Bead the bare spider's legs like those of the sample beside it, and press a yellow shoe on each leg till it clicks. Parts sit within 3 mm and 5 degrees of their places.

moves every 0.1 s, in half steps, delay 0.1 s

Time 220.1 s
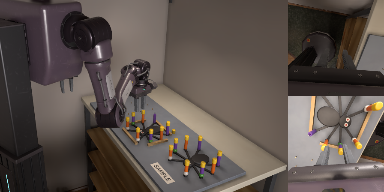C522 R507651569500600500442500418035e474617490 L405647608500600500584500554034e346614545

R603500467500438500500
R603498467500438498500
R603498467500440498500
R594502472500446500500
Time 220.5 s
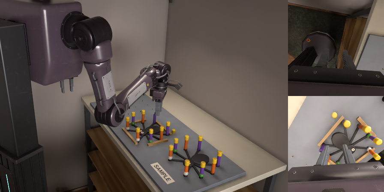C522 R527651563500600500480500402035e474616494 L405647608500600500584500554034e346614545

R578510475500452500500
R552532484501466498500
R522560491
R503568497
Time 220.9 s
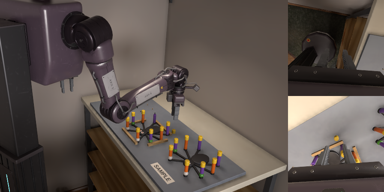C522 R545657558500600501516501401035e477615499 L406647608500600500584500554034e346614545

R498558499500500498500
R498538499
R498516499500500500500
hold
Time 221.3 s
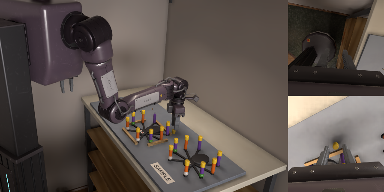C522 R545668558500600500516500401035e476615499 L405647608500600500584500554034e346614545

hold
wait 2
R498498500
hold
hold
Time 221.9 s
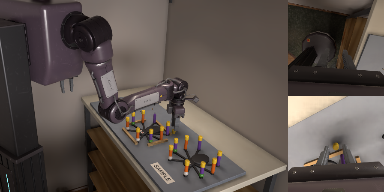C522 R545668558500600500516500401035e476615499 L405647608500600500584500554034e346614545

hold
R498512499
R498526499
R498526499
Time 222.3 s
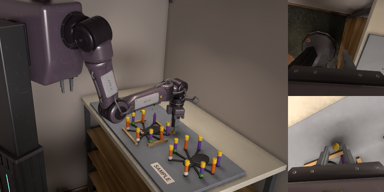C522 R545671558500600500516500401035e476615499 L405647608500600500584500554034e346614545

R498516500
R500506500
hold
hold
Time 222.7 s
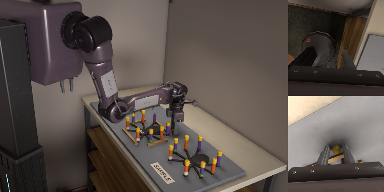C522 R545673558500600500516500401035e476615500 L405647608500600500584500554034e346614545

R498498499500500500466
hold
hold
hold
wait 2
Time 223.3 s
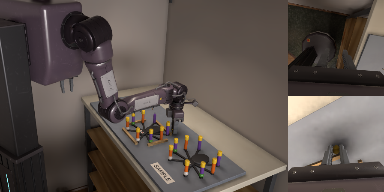C522 R545673558500600500516500401017e476615500 L405647608500600500584500554034e346614545

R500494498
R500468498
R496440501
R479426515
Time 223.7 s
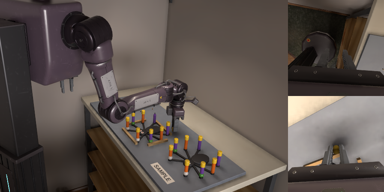C522 R545667559500600500516500401016e476615499 L405647608500600500584500554034e346614545

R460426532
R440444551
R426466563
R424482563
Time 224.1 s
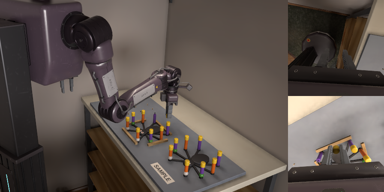C522 R535655567500600500516500401017e476615500 L405647608500600500584500554034e346614545

R431488557
R448498543
R467508526
R484508512
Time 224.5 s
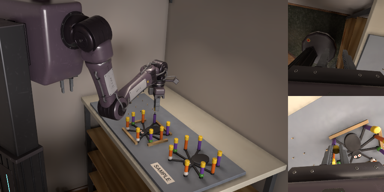C522 R522654578500600500516500401016e475615503 L405647608500600500584500554034e346614545

R495504503
R500502498
hold
hold
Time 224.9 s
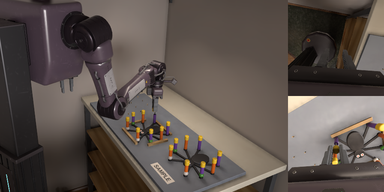C522 R521655579500600500516500401016e474615503 L405647608500600500584500554034e346614545

R500498498
hold
R504504499
R506508499
R506512499
R506512499
